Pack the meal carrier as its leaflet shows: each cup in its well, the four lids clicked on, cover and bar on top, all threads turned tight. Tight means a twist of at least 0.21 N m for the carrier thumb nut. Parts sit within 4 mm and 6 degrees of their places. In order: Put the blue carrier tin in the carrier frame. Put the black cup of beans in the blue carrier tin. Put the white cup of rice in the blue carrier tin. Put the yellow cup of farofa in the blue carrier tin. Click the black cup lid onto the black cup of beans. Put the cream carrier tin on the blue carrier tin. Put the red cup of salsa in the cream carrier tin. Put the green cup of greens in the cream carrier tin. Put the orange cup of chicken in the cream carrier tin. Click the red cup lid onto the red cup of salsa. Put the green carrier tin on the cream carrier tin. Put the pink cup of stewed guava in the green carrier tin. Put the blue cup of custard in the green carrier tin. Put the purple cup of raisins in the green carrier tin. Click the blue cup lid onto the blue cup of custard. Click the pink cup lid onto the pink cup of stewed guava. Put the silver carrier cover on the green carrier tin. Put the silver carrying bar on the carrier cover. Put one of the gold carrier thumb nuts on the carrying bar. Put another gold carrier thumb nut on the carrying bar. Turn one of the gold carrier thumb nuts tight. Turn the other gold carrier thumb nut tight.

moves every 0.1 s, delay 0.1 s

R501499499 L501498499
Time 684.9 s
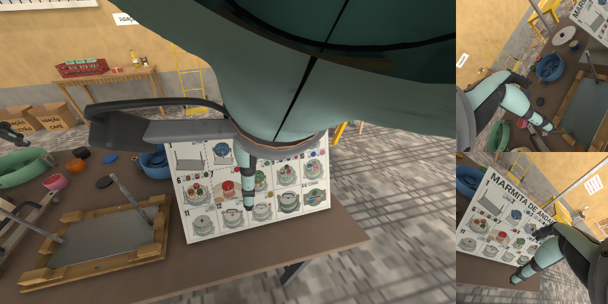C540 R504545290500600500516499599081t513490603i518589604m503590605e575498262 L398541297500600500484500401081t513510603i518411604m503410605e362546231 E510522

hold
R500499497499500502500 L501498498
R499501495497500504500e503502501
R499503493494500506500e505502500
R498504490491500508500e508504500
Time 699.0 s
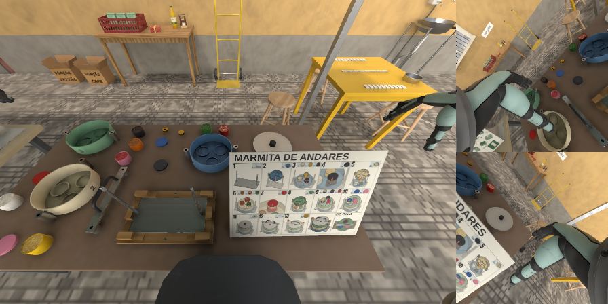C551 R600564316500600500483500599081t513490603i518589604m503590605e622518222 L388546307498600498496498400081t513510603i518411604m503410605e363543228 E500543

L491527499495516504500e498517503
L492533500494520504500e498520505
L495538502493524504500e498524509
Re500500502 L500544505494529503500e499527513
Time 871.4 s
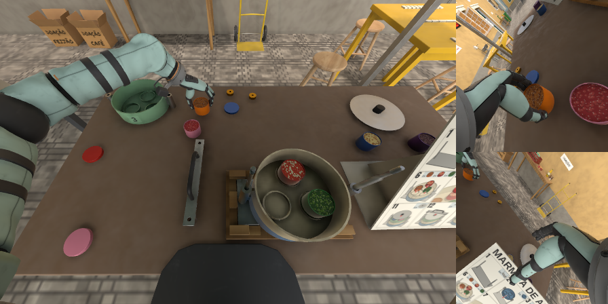C560 R600530296500600500483500599081t513490603i518589604m503590605e614506203 L475598354500600500404500471048t513491604i518430605m504431605e405552293 E500543

L517479471500514500500e501489501
L517482468499517500500e504494502
L519483465499518500500e505495502
L522483461499518500500e507495503
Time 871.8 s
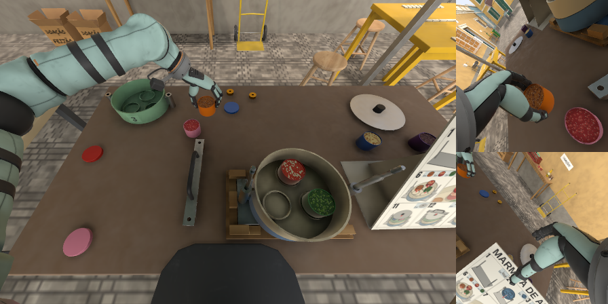C560 R600529296500600500483500599081t513490603i518589604m503590605e614506203 L482589342500600501400500492047t513491604i518430605m504431605e405547293 E500543

L524483458499518499500e508495504
L524484457500517499500
L524484456500517500500
L525483456499517500500
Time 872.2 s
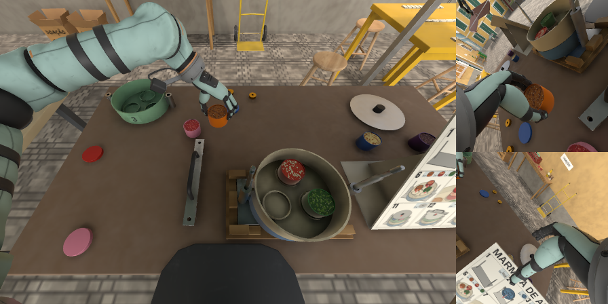C560 R600529296500600500483500599081t513490603i518589604m503590605e614506203 L492582324500600501402500518047t513491604i518430605m504431605e407544294 E500543

L525484456499517500500
L525484456499517500500
L525484456499517500500
L524484456499517500500
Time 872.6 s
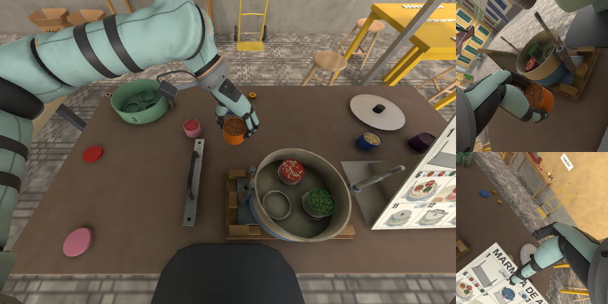C560 R600529296500600500483500599081t513490603i518589604m503590605e614506203 L503575305500600501410500543047t513491604i518430605m504431605e415541297 E500543

L523484457499517499500e528490506
L523486459500518499500
L521489462500518500500
L518491466499518500500
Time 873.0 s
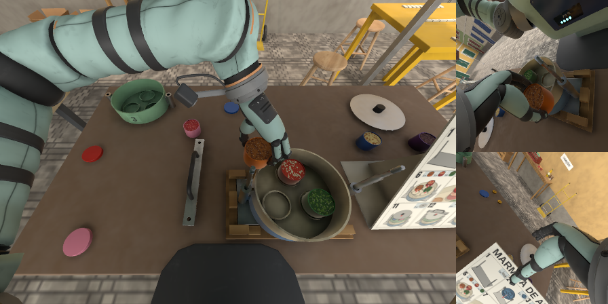C560 R600529296500600500483500599081t513490603i518589604m503590605e614506203 L514569287500600501424500565047t513491604i518430605m504431605e427536300 E500543

L517494469499516499500
L516499470500514499500
L512511475500512500500
L509521482500509500500
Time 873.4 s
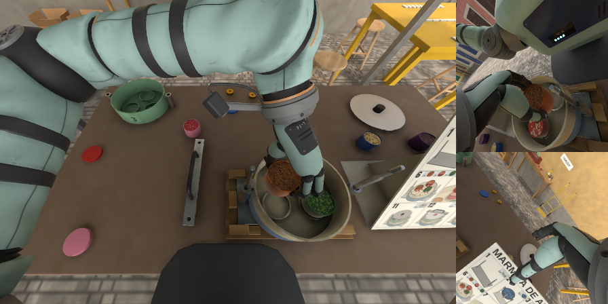C560 R600529296500600500483500599081t513490603i518589604m503590605e614506203 L522567273500600500443500582047t513491604i518430605m504431605e440535300 E500543

L504520490500505499500
L500513496
L499506499
L499501499500500500500
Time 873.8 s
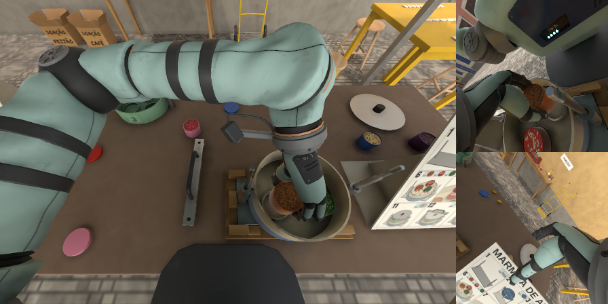C560 R600529296500600500483500599081t513490603i518589604m503590605e614506203 L525576268500600500450500587047t513491604i518430605m504431605e445541301 E500543

hold
L499498499
L499499499
L498503499
L498508500
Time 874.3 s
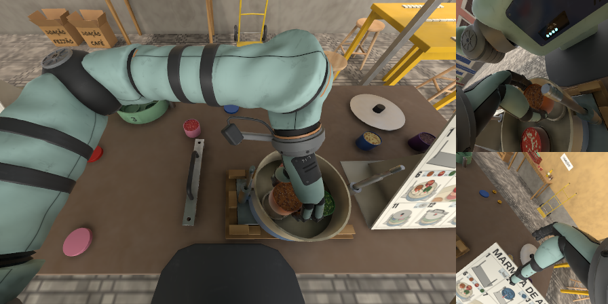C560 R600529296500600500483500599081t513490603i518589604m503590605e614506203 L525576268500600500450500587047t513491604i518430605m504431605e445542301 E500543

L498514500
L498518499
L499515499
L499510499
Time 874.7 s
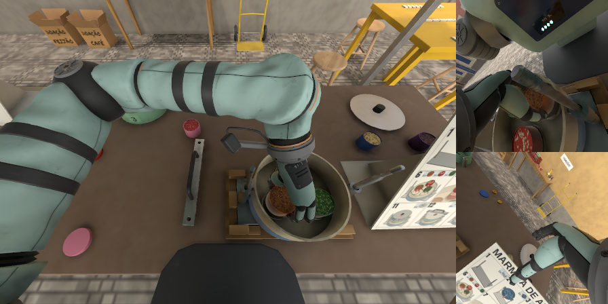C560 R600529296500600500483500599081t513490603i518589604m503590605e614506203 L524583268500600500450500587047t513491604i518430605m504431605e444546301 E500543

L499507499
L499506499
hold
L498501499
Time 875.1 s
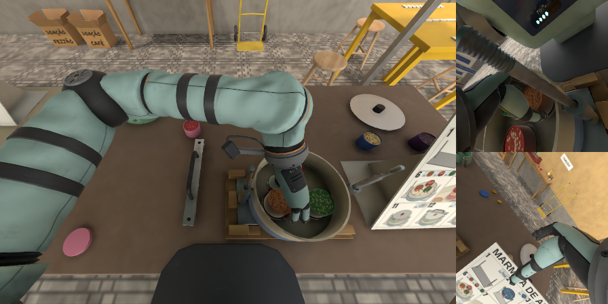C560 R600529296500600500483500599081t513490603i518589604m503590605e613506203 L525587269500600500450500587047t511491604i518430605m503431605e444549301 E500543

hold
hold
Lt502491499i499506500m500503500
Lt500497500i500502500m500501500
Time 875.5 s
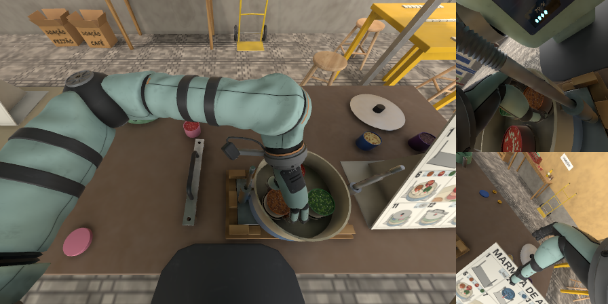C560 R600529296500600500483500599081t513490603i518589604m503590605e614506203 L525588269500600500450500587047t512491604i518430605m503431605e444550301 E500543

Lt500501500i500499500m500499500
Lt500501500i500499500m500499500
Lt500502500i500498500m500498500
Lt500502500i500498500m500497500
Lt500506500i500495500m500494500
Lt500510500i500490500m500489500
Lt500510500i500490500m500490500
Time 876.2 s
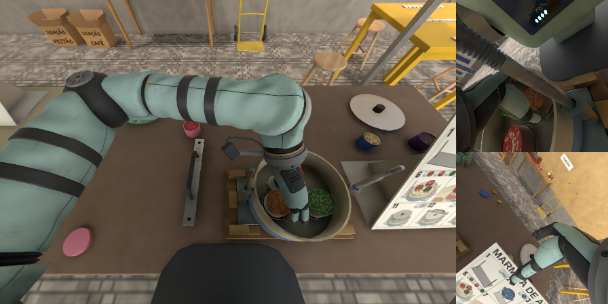C560 R600529296500600500483500599081t513490603i518589604m503590605e614506203 L525588269500600500450500587055t512495604i518426605m503427605e444550301 E500543

Li500494500
hold
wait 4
L499498499
L499497499
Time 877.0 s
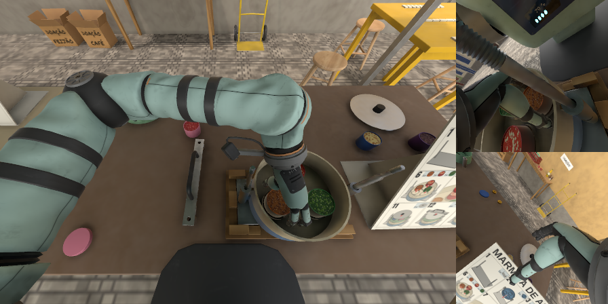C560 R600529296500600500483500599081t513490603i518589604m503590605e614506203 L525588269500600500450500587075t512505604i518417605m503417605e444550301 E500543

L499492499
L499484499
L499471500500498500500
L497461503500495500500
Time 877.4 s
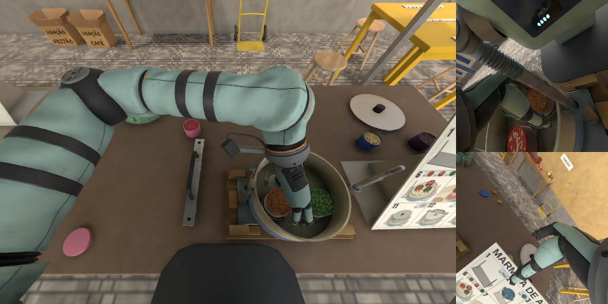C560 R600529296500600500483500599081t513490603i518589604m503590605e614506203 L524584269500600500450500587075t512505604i518417605m503417605e444547301 E500543

L491465514500491500500
L485475525500486500500e475482498
L481485532500483500500e469488497
L478491536500482500500
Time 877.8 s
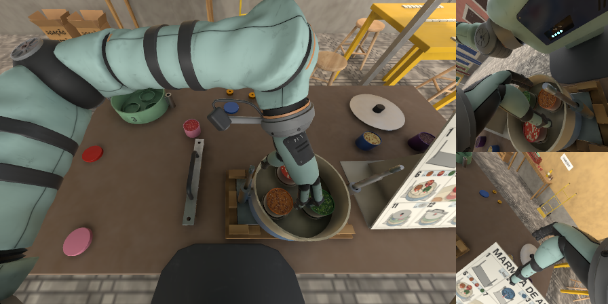C560 R600530296500600500483500599081t513490603i518589604m503590605e614506203 L521571275500600500439500579075t512505604i518417605m503417605e437538301 E500543

L475496540500482500500
L471498542500482500500
L465498538500483500500
L459498532500483500500
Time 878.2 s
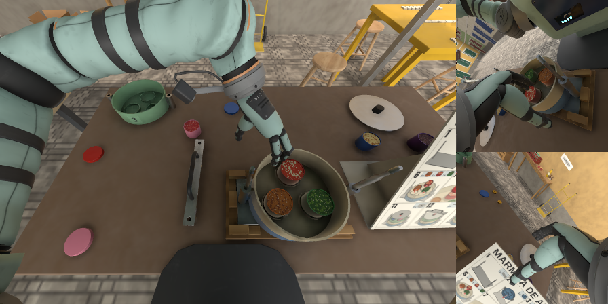C560 R600530296500600500483500599081t513490603i518589604m503590605e614506203 L511569293500600500419501559075t512505604i518417605m503417605e422537299 E500543

L457499524500483500500
L457499518501482501500
L456499513501482501500
L453499510500482500500e459494472
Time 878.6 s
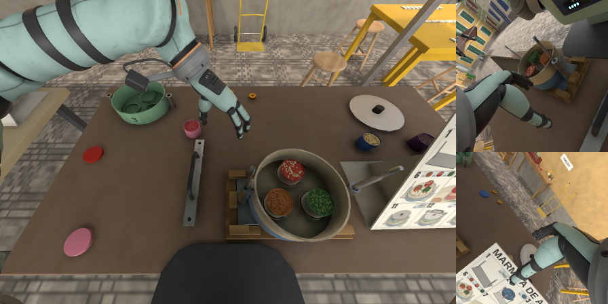C560 R600530296500600500483500599081t513490603i518589604m503590605e614506203 L492569305501600500406501535075t512505604i518417605m503417605e404537292 E500543

L450498507500482500500
L447498504500482501500
L446499502500483501500
L446499501499483500500
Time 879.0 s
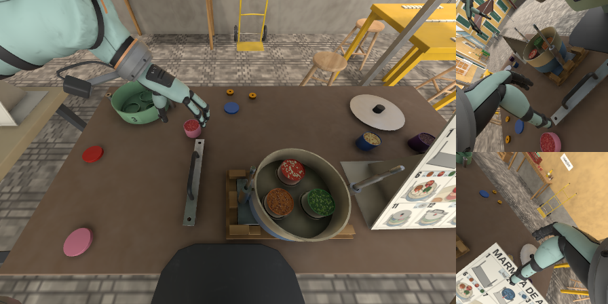C560 R600530296500600500483500599081t513490603i518589604m503590605e614506203 L471569309501600501400501508075t512505604i518417605m503417605e385535276 E500543

L446499501499483500500
L446499502500483501500
L447498502500483501500
L447498501500483500500
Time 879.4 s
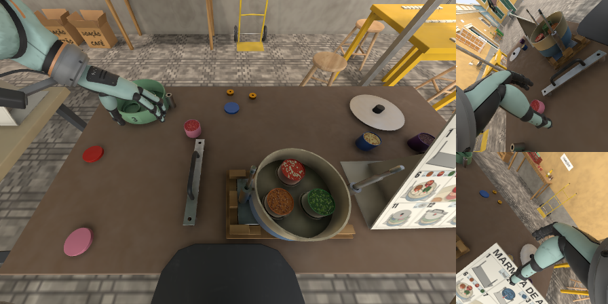C560 R600530296500600500483500599081t513490603i518589604m503590605e614506203 L447569310501600501402501481075t512505604i518417605m503417605e372532256 E500543

L446499501500482500500
L446499501499482501500
L448501501499483501500
L450504502500482501500
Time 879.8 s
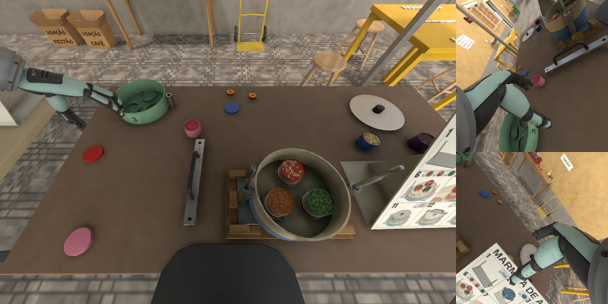C560 R600530296500600500483500599081t513490603i518589604m503590605e614506204 L423569311501600500411501455075t512505604i518417605m503417605e368526237 E500543

L454509502500482501500
L459514501500482500500
L464519500500481500500
L469525500500481501500
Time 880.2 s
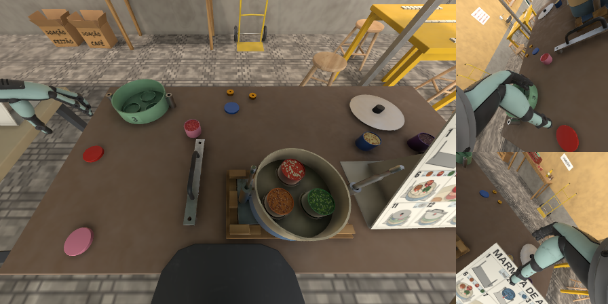C560 R600530296500600500483500599081t513490603i518589604m503590605e614506204 L402573312502600500426501433075t512505604i518417605m503417605e369522227 E500543

L475531500500481501500e499502495
L481536500501481501500
L488539500501483501500
L493539499500485501500
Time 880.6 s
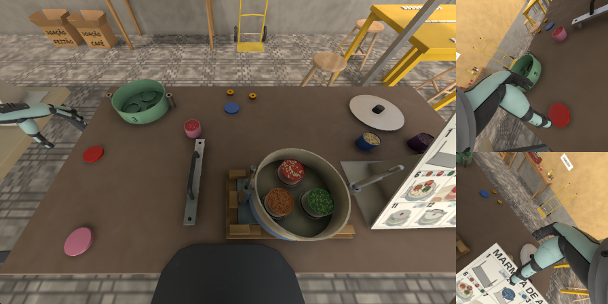C560 R600530296500600500483500599081t513490603i518589604m503590605e614506204 L391587313501600501449501414075t512505604i518417605m503417605e369522224 E500543

L497530499500488500500
L500518499501493500500
L502508499501497500500
hold
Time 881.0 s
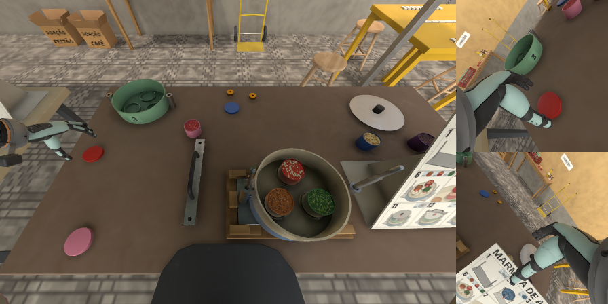C560 R600530296500600500483500599081t513490603i518589604m503590605e614506204 L388601313501600501465501406075t512505604i518417605m503417605e368524227 E500543

hold
hold
hold
L499502499t500499500
L499506499t500494501i500503500m500502500
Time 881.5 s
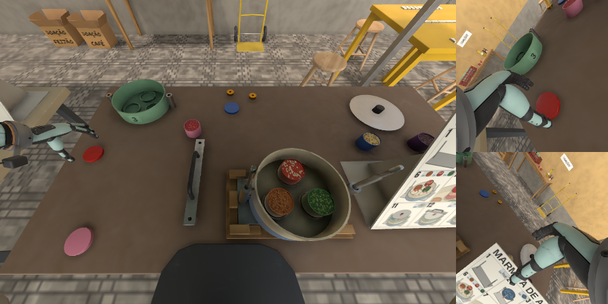C560 R600530296500600500483500599081t513490603i518589604m503590605e614506204 L389602313501600501466502406075t512505604i518417605m503417605e368524227 E500543

L499512499t500498500i500502500
L499517499t500496500i500503500
L500516499t500502500i500499500
L500512499t500502500
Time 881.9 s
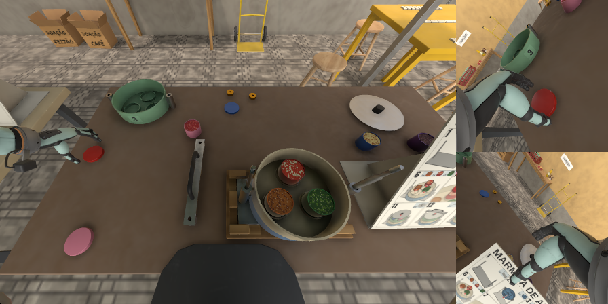C560 R600530296500600500483500599081t513490603i518589604m503590605e614506204 L388607313501600501466502406069t512501605i518420605m503419605e368526229 E500543

L500508499
L500505499
L500503499
hold
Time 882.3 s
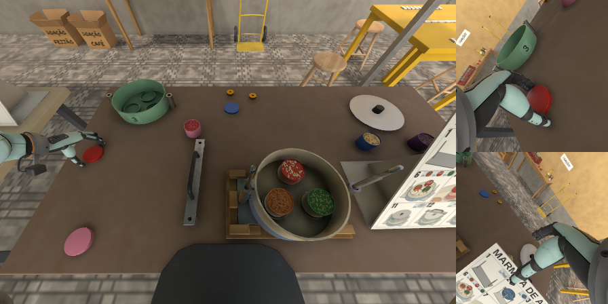C560 R600530296500600500483500599081t513490603i518589604m503590605e614506204 L388611313501600501466502406072t512503605i518418605m503419605e367527231 E500543

hold
Lt501499500m501499501
Lt501497500i500503500m500503501
Lt501492500i500508500m500509501
Lt501488500i500512500m500512500
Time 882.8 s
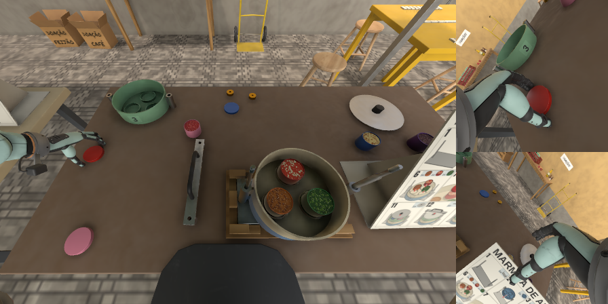C560 R600530296500600500483500599081t513490603i518589604m503590605e614506204 L388611313500600502466502406071t512503604i518420605m503419605e367528232 E500543

Lt500492501i500502500m500505500
Lt501492501i500502500m500502500
Lt501486500i500505500m500502500
L499504499500500500500t501483500i499508500m500504500
hold
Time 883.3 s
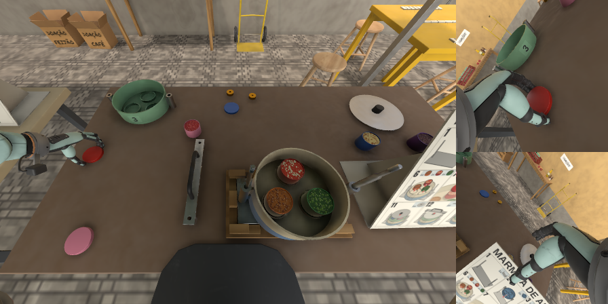C560 R600530296500600500483500599081t513490603i518589604m503590605e614506204 L388611313500600501466501406060t512499604i518427605m503426605e367528232 E500543

Lt501485500i500508500m500504500
L500503500
L499502500
L499501499t501485499
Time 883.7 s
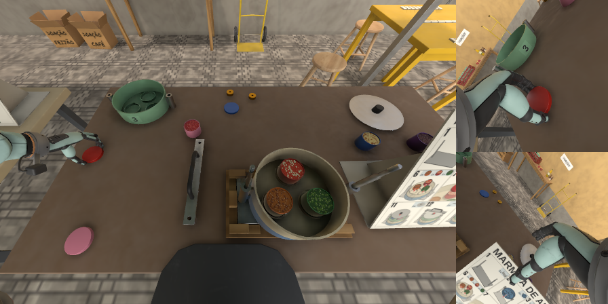C560 R600530296500600500483500599081t513490603i518589604m503590605e614506205 L388611313500600501466501406054t512496605i518429606m503429605e367528232 E500543

L500500499
L500496499
L501491499
L507479500500502500500t500487499i499509499m500504499
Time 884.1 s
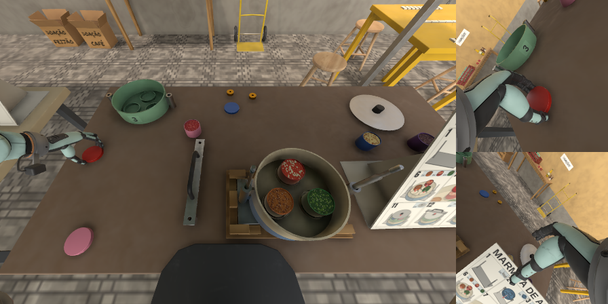C560 R600530296500600500483500599081t513490603i518589604m503590605e614506204 L388611313500600501466501406053t513494604i518428606m503428605e367527231 E500543

L515469502500504500500
L529468505500507500500
L541474507500509500500
L546480509500510500500
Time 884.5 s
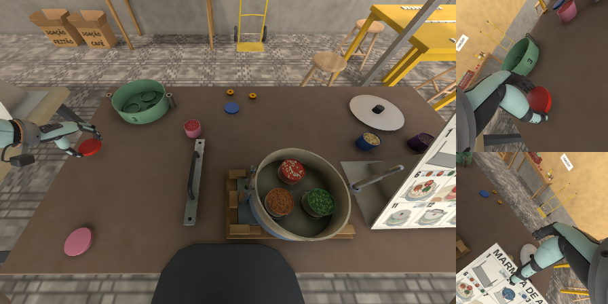C560 R600530296500600500483500599081t513490603i518589604m503590605e614506204 L395600314500600501460501408053t512494604i518429605m503428605e368525229 E500543

L548483509500511499500
L549485509500511499500
L550487509500510499500
L550488508500509500500
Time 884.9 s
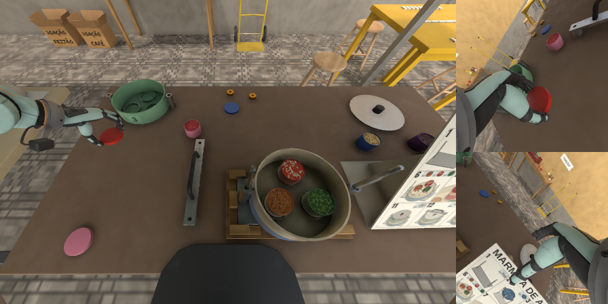C560 R600530296500600500483500599081t513490603i518589604m503590605e614506204 L416593318500600501446501416053t512494604i518429605m503428605e367529238 E500543

L550488508501508500500
L550488507501508499500e511513538
L550488504500509499500e514510539
L551487500500510500500e517508539
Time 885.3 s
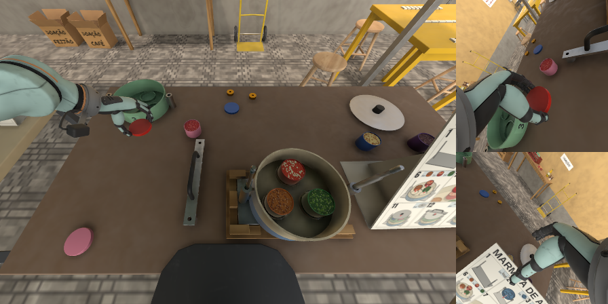C560 R600530296501600500483500599081t513490603i518589604m503590605e614506204 L438588322500600501436501424053t512494604i518429605m503428605e370536253 E500543

L551488497500509500500
L550488494501509499500
L549488491501509499500
L549488487500509499500
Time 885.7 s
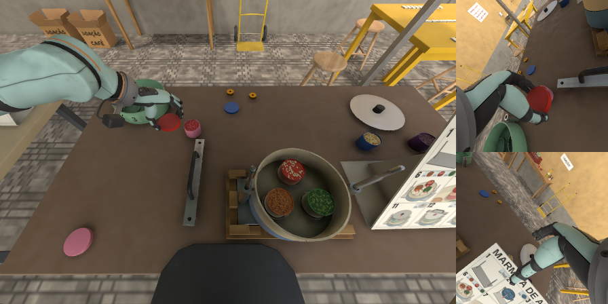C560 R600530296500600500483500599081t513490603i518589604m503590605e614506203 L461583321500600501425501433053t512494604i518429605m503428605e378539270 E500543

L548488484500510499500
L547488481500509499500
L546489478500509500500
L545489476500509500500
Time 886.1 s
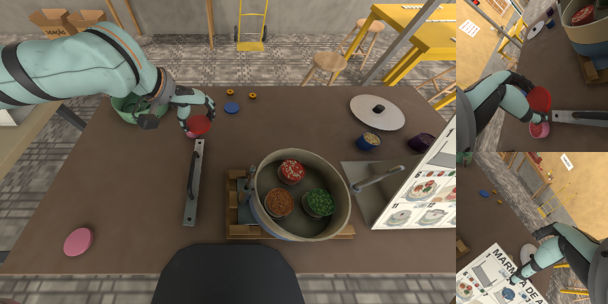C560 R600530296500600500483500599081t513490603i518589604m503590605e614506203 L482578315501600501417501445053t512494604i518429605m503428605e391539283 E500543

L544489475500509499500
L543489475500509499500
L543489475500509499500
L544490474500509499500
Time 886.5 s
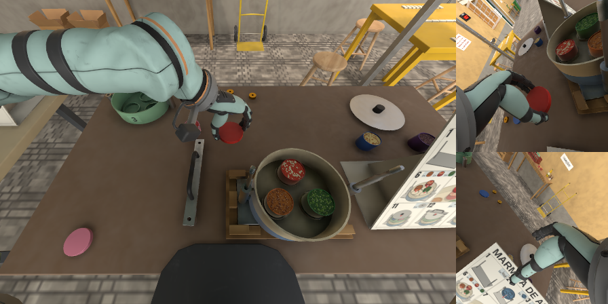C560 R600530296500600500483500599081t513490603i518589604m503590605e614506203 L502574304500600501410500457053t512494604i518429605m503428605e407535293 E500543

L544491474500510499500
L543494475500511499500
L542498475500512499500
L537506478500510499500
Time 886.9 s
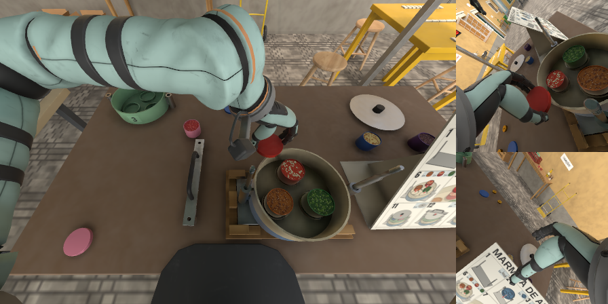C560 R600530296500600500483500599081t513490603i518589604m503590605e614506203 L522571293500600500404500471053t512494604i518429605m503428605e427532299 E500543

L529512483500507499500
L515514491500504499500
L504512496
L499506499t502487500
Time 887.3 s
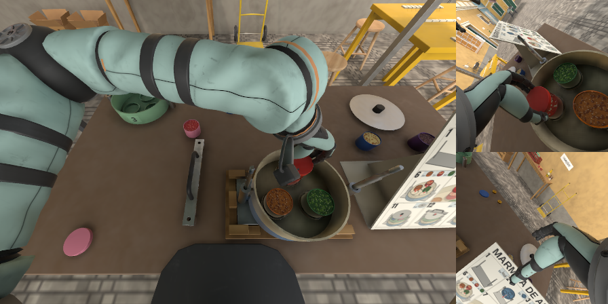C560 R600530296500600500483500599081t513490603i518589604m503590605e613506203 L535576286500600500402500482053t512494604i518429605m503428605e440535301 E500543

hold
L499499499
hold
L499499499
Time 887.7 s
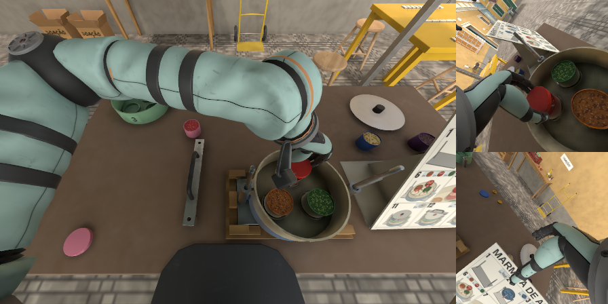C560 R600530296500600500483500599081t513490603i518589604m503590605e614506203 L535578286501600500402501482053t513495605i518429605m503428605e440537301 E500543

L499502499501500499500
L499505499501500498500
L499507499
L498508500
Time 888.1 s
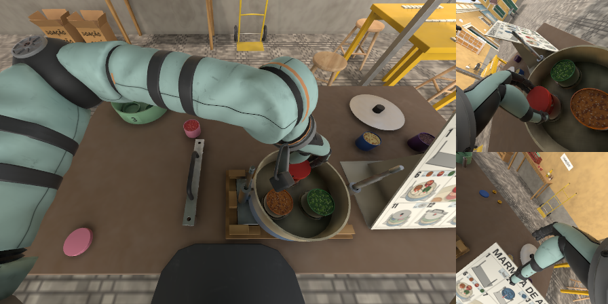C560 R600530296500600500483500599081t513490603i518589604m503590605e614506203 L535579286502600501402502482053t513495605i518429605m503428605e440538301 E500543

L499507499
L499506499t500487499
hold
hold
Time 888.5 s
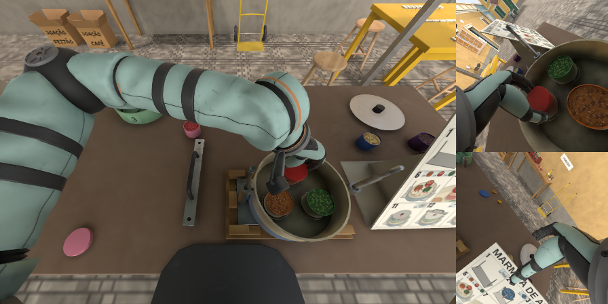C560 R600530296500600500483500599081t513490603i518589604m503590605e614506203 L535583286502600501402503482053t513495605i518429605m503428605e440541301 E500543

hold
L499499499t500493500i500504500m500502500
Lt501500500i500501500m500501500
Lt500501500i500499500m500499500
Lt500501500i500498500m500498500
Lt500502500i500498500m500497500
Lt500502500i500497500m500497500
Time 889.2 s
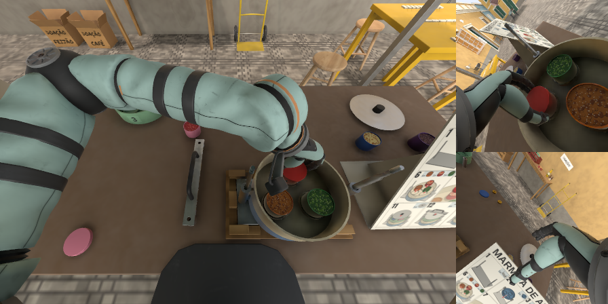C560 R600530296500600500483500599081t513490603i518589604m503590605e614506203 L535583286502600501402503482058t513497604i518426605m503426605e440542301 E500543

Lt500503500m500497500
Lt500501500i500497500
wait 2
L499496499
L499493499
L499490499
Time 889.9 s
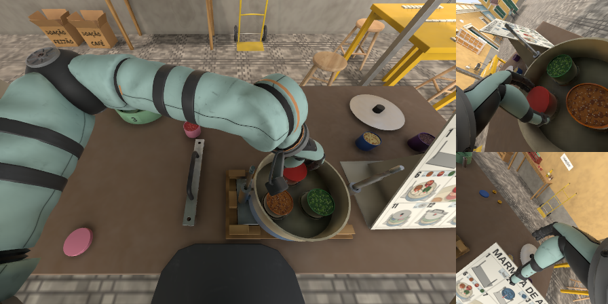C560 R600530296500600500483500599081t513490603i518589604m503590605e614506203 L535583286502600501402503482063t513499604i518423605m503423605e440541301 E500543

L499489499
L499492499
L499496499
hold
